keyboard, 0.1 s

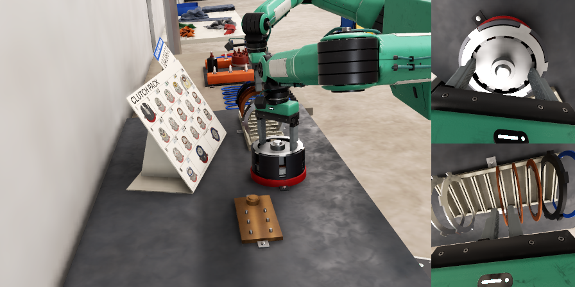R 114 436 1502, 1 100 -1, -4 1 100, 16. L 133 495 1146, 0 100 -1, -74 1 68, 90. Camera 1450, -3 39 92, 100 7 0

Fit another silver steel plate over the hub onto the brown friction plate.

R> f4 L> a1 f1 z3
